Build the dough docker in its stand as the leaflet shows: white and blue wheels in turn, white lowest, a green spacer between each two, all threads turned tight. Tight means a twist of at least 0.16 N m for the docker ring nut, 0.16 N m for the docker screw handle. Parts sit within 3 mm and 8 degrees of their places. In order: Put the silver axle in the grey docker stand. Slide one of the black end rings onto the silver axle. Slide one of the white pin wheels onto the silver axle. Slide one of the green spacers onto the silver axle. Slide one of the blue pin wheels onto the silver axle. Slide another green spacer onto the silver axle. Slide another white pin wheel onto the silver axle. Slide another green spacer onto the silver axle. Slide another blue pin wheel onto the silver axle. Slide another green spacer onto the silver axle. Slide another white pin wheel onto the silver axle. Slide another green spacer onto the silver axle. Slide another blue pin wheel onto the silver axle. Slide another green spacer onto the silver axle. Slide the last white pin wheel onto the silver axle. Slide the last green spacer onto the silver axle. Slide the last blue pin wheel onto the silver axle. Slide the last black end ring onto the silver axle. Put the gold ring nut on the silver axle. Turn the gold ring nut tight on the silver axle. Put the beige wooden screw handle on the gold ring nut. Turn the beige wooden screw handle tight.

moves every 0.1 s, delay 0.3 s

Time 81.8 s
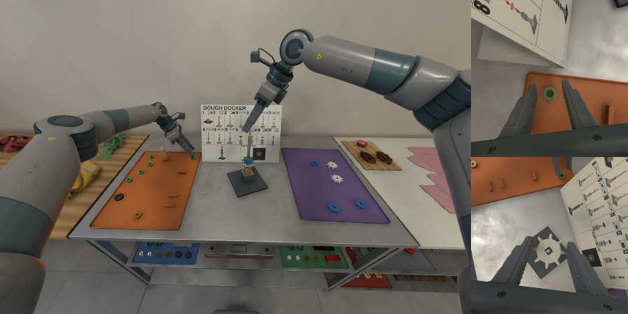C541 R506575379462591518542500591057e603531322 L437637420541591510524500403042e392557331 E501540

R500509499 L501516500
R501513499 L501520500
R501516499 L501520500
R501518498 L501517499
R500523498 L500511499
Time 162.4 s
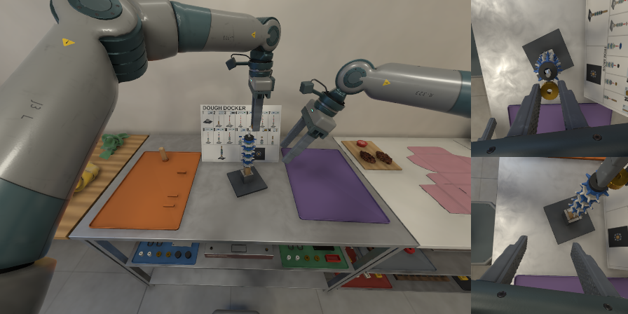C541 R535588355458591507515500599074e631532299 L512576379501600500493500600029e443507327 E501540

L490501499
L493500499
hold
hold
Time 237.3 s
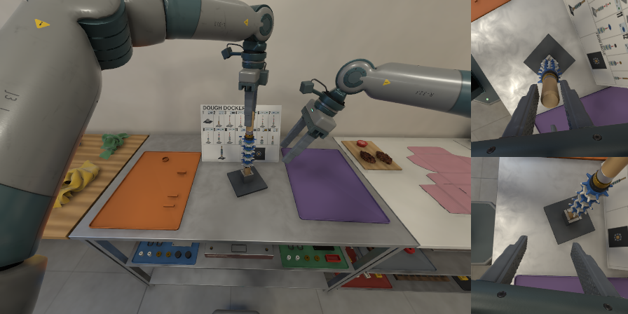C541 R536588355458591507515500599074e631531299 L507571378500600500516500599037e441500323 E501540

hold
hold
hold
hold
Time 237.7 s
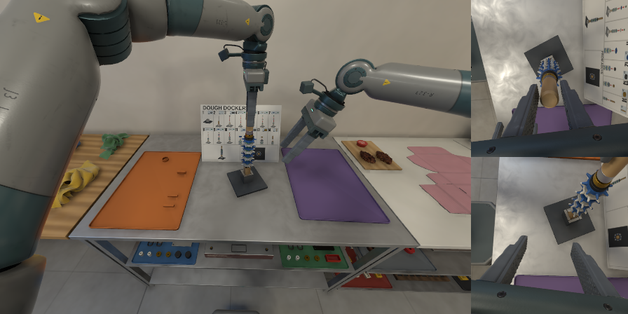C541 R536588355458591507515500599074e631531299 L507571378500600500496500600037e442499323 E501540

hold
hold
L498500498
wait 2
L499499499
hold
L499499499500500500482
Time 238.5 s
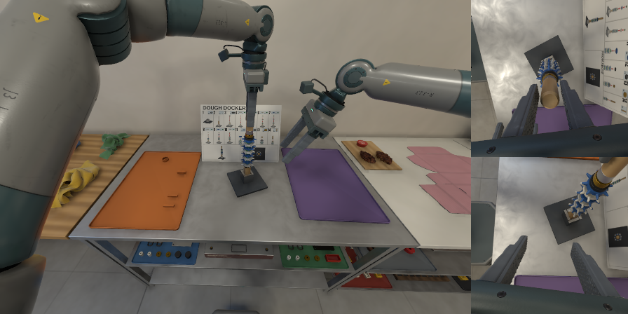C541 R536588355458591507515500599074e631531299 L507571378500600500496500600037e442499323 E501540

hold
hold
hold
hold
L499499498500500500492
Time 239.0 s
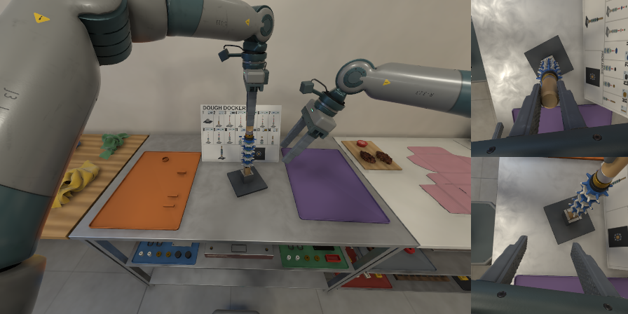C541 R536588355458591507515500599074e631531299 L507571378500600500496500600026e442499323 E501540

hold
L499499499500509500500
L499499499500521500500
L498499499500538500500
L498499498500553500500
L498499498500563500500
L499499498500567500500e497515509
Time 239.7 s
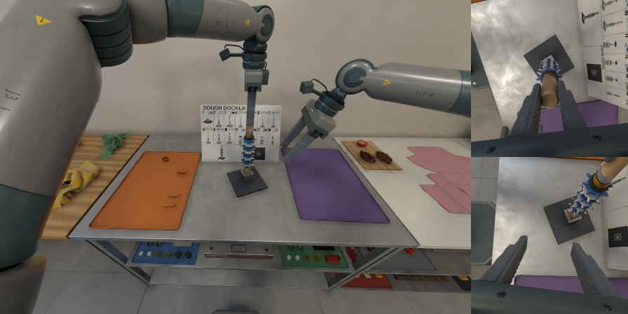C541 R536588355458591507515500599074e631531299 L507571379500600500518500598026e441501324 E501540

L499499498500568500500
L499499498500569500500
L498499499500569500500
L498499499500569501500
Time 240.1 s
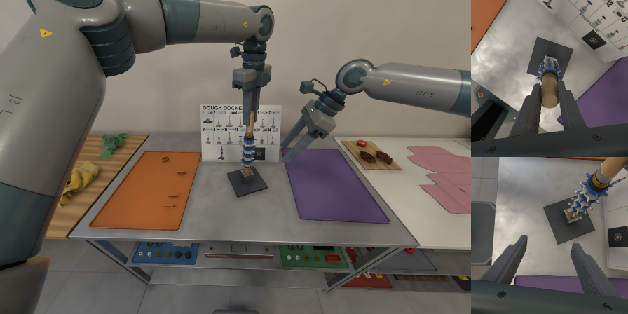C541 R535588355458591507515500599074e631531299 L507571378500600500581499558026e439505326 E501540

L498499499500568501500
L498499498500568501500
L498499498500569501500
L498499498500569501500e503512505
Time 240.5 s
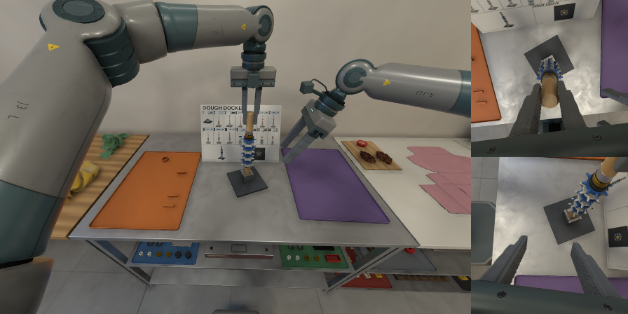C541 R536588355458591507515500599074e631531299 L507571378501600500598500480026e437510329 E501540

L498499499500569501500
L498499499500568501500
L498499499500569501500
L498499499501569501500
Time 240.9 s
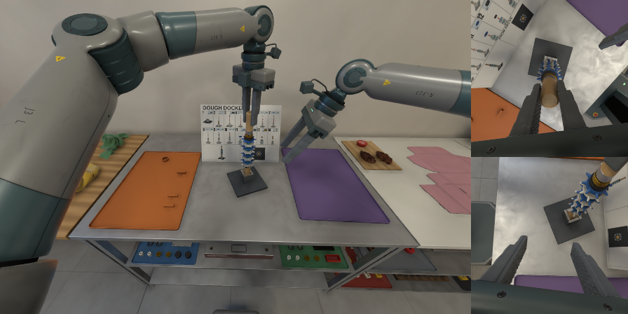C541 R536588355458591507515500599074e631531299 L507571378501600500552500415026e436514331 E501540

L498499499501569501500
L498499499501568501500
L498499499501568501500
L498499499501569501500
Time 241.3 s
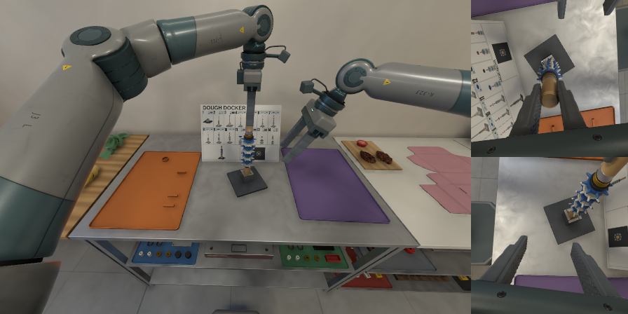C541 R535588355458591507515500599074e631531299 L507571378501600500473500404026e436518333 E501540

L499499499501569501500e504506502
L499499499501569501500
L499499499502569501500
L498499499501568501500
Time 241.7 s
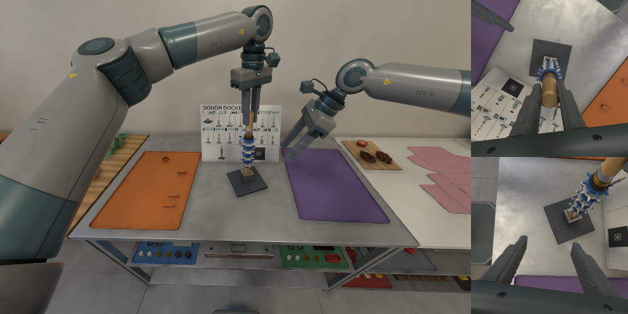C541 R535588355458591507515500599074e631531299 L507571378501600499411501454026e436521334 E501540

L498499499501559500500
L498499499501548500500
L499499499501531500500
hold
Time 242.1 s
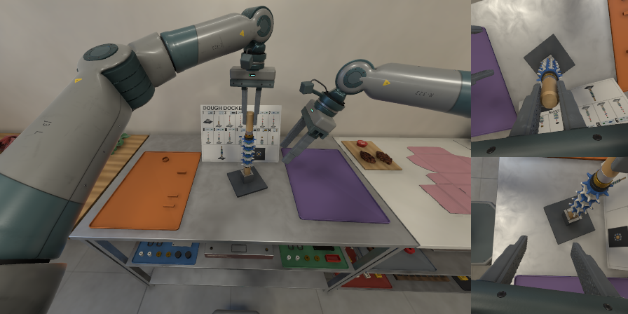C541 R535588355458591507515500599074e631531299 L507571378500600499405501531026e436524335 E501540

hold
hold
hold
L498499499501500500512
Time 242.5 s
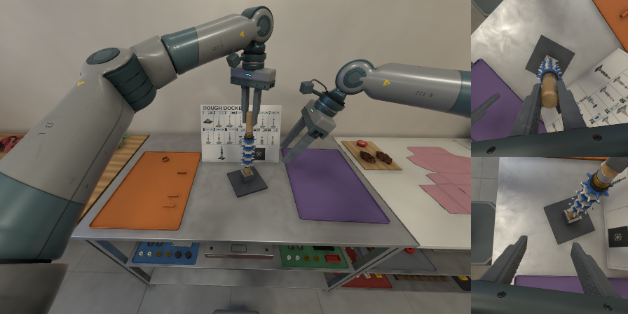C541 R536588355458591507515500599074e631531299 L507571378500600499417501556026e437525335 E501540

hold
hold
hold
L499498498501495500500
L499498498500484500500
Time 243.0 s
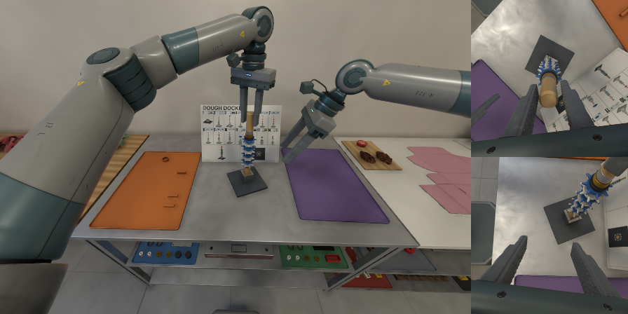C541 R536588355458591507515500599074e631531299 L507571378500600500417500556038e436525335 E501540

L499499498500469500500e503492497
L499499499500451499500e501484494
L499499499500438499500
L498499499500430499500
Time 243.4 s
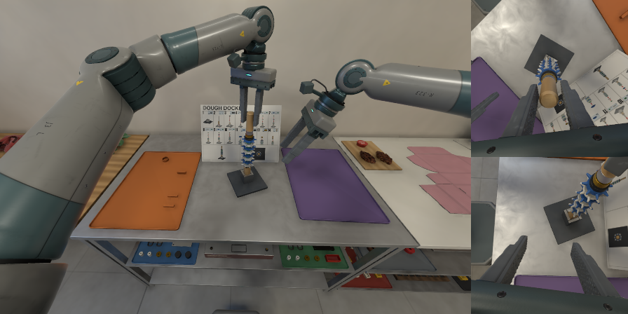C541 R536588355458591507515500599074e631531299 L507571378500600500411500546038e436524335 E501540

L498499499500428499500
L498499499500427500500
L499499499500427500500e504490495
L500499498500427499500
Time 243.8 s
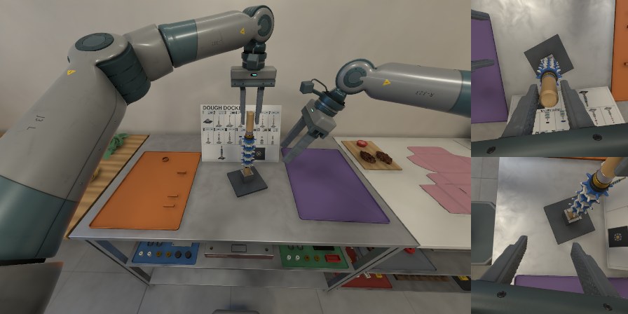C541 R536588355458591507515500599074e631531299 L507571378500600500403500476038e436518333 E501540

L499499498500427499500
L499499498500427499500
L498499499500427500500
L499499499500427500500e506488494
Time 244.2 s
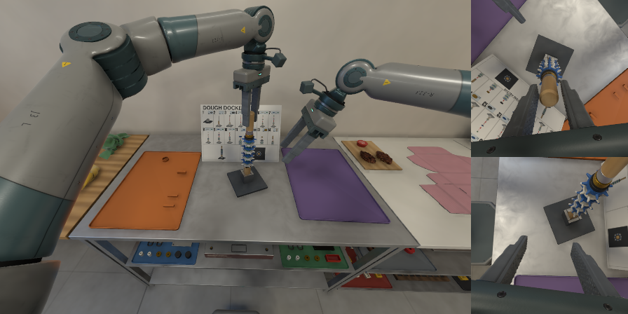C541 R536588355458591507515500599074e631531299 L507571378500600500456500410038e436514331 E501540

L499499499500428500500
L499499498501431500500
L499499498501434500500
L498499498501433499500
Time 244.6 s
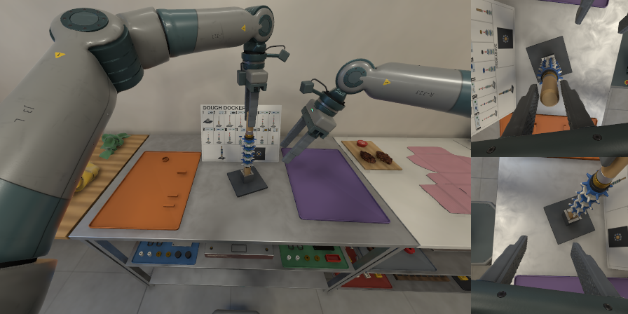C541 R536588355458591507515500599074e631531299 L507571378500600500541500409038e438510329 E501540

L498499499500431499500
L498499499500428499500
L499499499500427500500
L499499498500427500500
